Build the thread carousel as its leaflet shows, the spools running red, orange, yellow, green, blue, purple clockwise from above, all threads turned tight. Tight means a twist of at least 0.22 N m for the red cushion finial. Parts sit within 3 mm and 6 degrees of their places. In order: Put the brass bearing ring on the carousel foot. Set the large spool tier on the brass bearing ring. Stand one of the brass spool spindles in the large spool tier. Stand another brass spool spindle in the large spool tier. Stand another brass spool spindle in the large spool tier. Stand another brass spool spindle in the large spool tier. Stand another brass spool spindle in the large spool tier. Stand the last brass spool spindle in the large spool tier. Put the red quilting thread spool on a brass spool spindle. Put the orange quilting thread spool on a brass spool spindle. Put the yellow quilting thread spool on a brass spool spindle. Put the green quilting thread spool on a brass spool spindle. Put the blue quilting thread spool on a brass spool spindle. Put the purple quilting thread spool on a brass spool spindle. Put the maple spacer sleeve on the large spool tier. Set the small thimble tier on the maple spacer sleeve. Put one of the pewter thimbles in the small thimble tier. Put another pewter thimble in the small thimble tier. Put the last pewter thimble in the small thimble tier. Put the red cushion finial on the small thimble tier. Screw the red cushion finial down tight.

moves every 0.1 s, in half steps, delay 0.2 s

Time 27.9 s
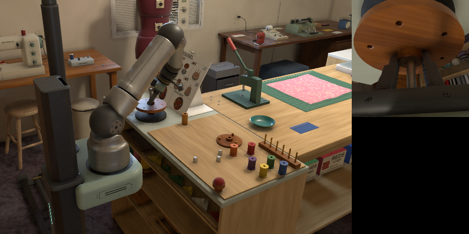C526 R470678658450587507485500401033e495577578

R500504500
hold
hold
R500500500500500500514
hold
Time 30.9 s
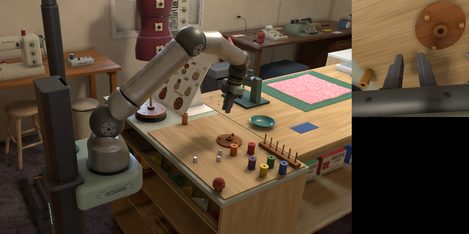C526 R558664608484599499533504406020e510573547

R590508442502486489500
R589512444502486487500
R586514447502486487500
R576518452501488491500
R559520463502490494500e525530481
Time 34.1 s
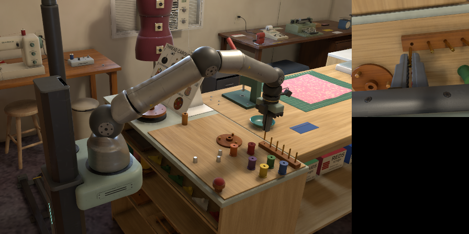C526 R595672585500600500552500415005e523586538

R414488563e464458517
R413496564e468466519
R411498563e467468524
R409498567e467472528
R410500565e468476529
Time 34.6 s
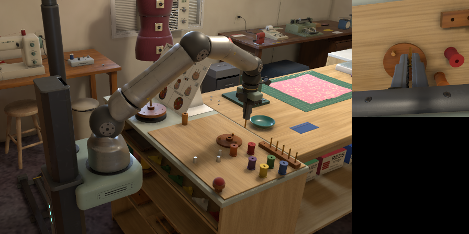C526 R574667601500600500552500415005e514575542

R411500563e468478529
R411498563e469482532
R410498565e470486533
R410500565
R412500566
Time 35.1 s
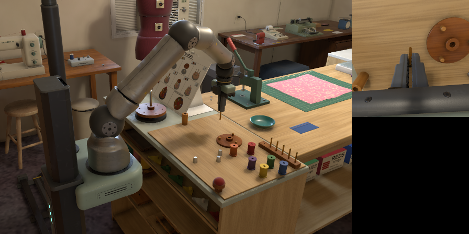C526 R549666618500600500552500414005e505568550

R410500565
R410498565
R410498565
R410498565
R410500565e476506542
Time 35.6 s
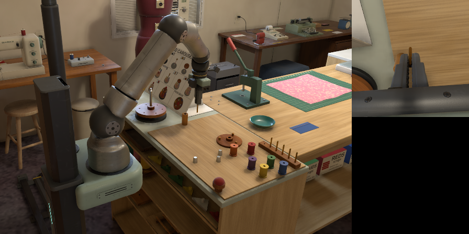C526 R525666636500600500552500415005e496566560

R411500563e476510542
R413500564e473512544
R412500566e470516548
R413502564e469518549
R416504559e470520548
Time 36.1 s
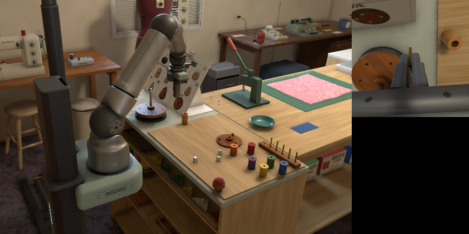C526 R500666654500600500552500415005e489568572

R430508550
R447512539
R466516525
R480516515
R491514506
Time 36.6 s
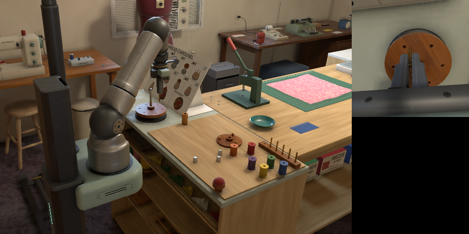C526 R481668668500600500552500415005e481573584

R497508501
hold
R502500501
hold
hold
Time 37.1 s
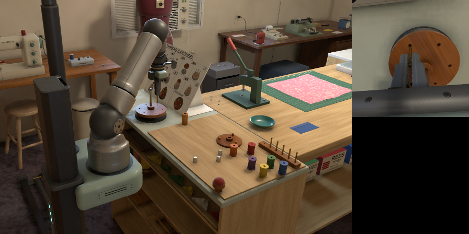C526 R479671669500600500552500415005e480575587

R500508500
R500518500
R500522500
R499518497
R501514498
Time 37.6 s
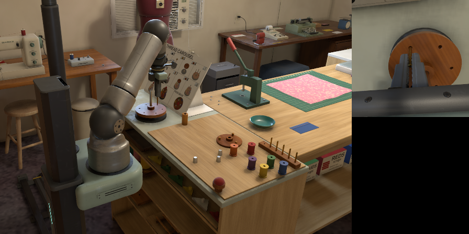C526 R479674670500600500552500415005e480576588

R500512500
hold
hold
R500500500
hold
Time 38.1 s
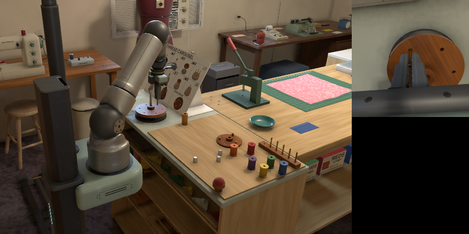C526 R479676669500600500552500415005e481577588

R500500500500500500512
hold
hold
hold
R500496500
R500478500
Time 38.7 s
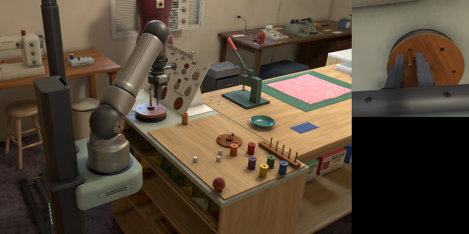C526 R479676669500600500552500415017e481577588

R503458499
R513454492
R526460479500500500503
R550474461
R569484448
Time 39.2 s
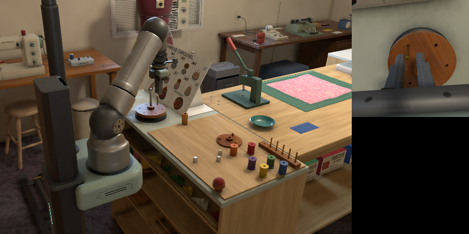C526 R481668668500600501552500415017e480573585

R582494439e535480451
R584500436e538484451
R585502434
R585502434
R587502436
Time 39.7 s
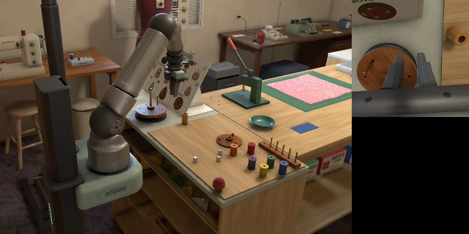C526 R504665651500600501552501415020e489566570

R587502436
R585502434
R585500434
R585500434e530504460
R584502436e531508461
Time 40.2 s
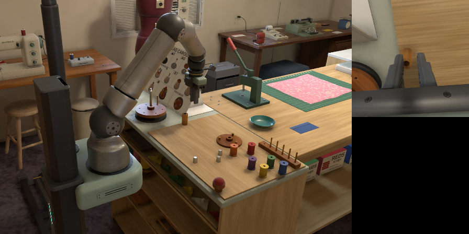C526 R525665635500600501552501415020e494565561

R587502436e532508464
R587502436e530510467
R585502434e528512469
R584502436e528516469
R584502436e530518470
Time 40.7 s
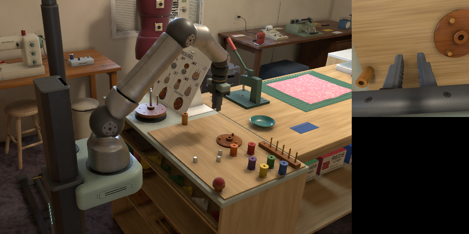C526 R549666617500600500552501415020e503566550

R585502434e532520471
R585500434e533524472
R587502436e532528474
R587504436e534532475
R584504436e535536477
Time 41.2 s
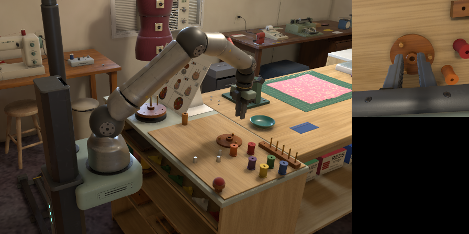C526 R575666597500600501552501415020e513573540

R580506438e535538480
R577510443e534542482
R564514452
R549518463
R529520479
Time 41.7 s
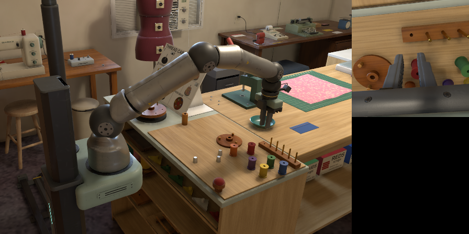C526 R596668581499600501552501415020e522584535

R514522490
R505514496
R501508498
R500504500
hold
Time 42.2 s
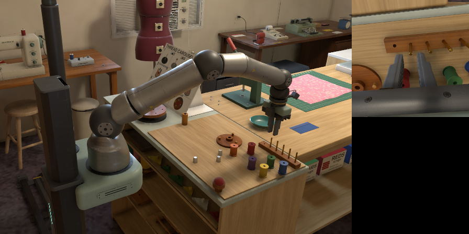C526 R600673578500600501552501415020e525588534

hold
hold
hold
R499500502
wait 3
R500520500
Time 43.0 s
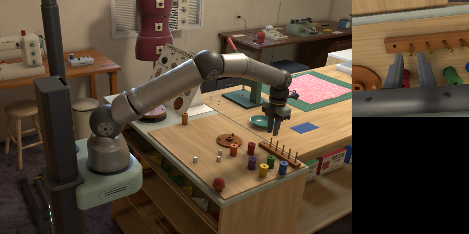C526 R600673578500600500552500415020e525588535

R500538500
R500540500
R501528498
R501518498
R500510500
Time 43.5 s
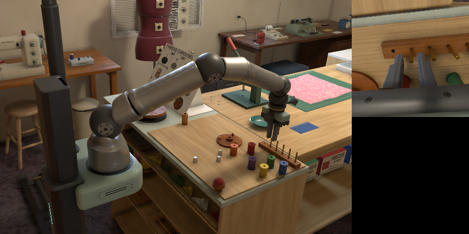C526 R600680578500600500552500415020e526591535

R500504500
hold
R501500498500500500480
hold
hold
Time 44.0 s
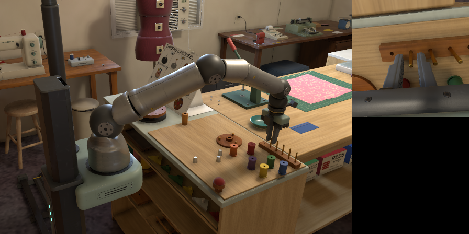C526 R600682578500600500552500415020e527592535

hold
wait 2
R500476500
R499452502
R491440506
R480442515
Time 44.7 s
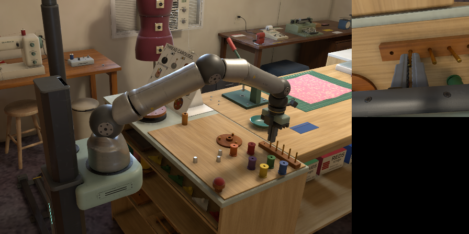C526 R600678578500600500552500415005e526590535

R454450532
R430464547e464450507
R416476557e462450510
R414484560e461454515
R413486562
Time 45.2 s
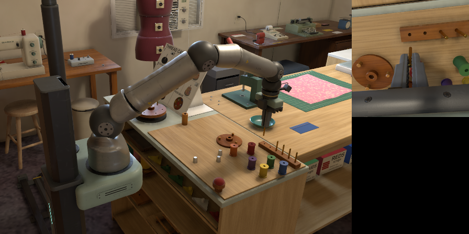C526 R591666584500600501552500415005e519580536

R411488561
R411488561
R411488561
R412488559
R412488559
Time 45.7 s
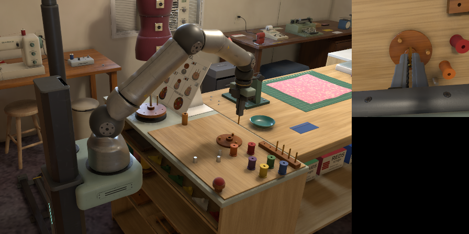C526 R564662602500600500552500415005e505567543

R411488561e468482522
R410488562e470484523
R411488561e469486528
R411486561e468488529
R411488561e470490530
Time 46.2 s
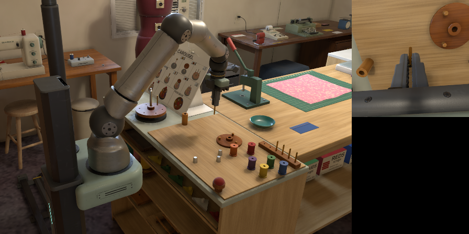C526 R542659617500600500552500415005e498562548

R412488559e472492531
R412488559e473496533
R411488561e475500534
R413488562
R411488561
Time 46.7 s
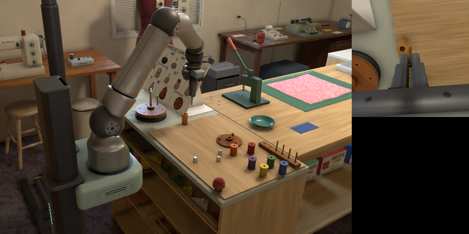C526 R515655635500600500552500414005e488559558

R411488561
R411488561
R413490562
R412492559
R412504559
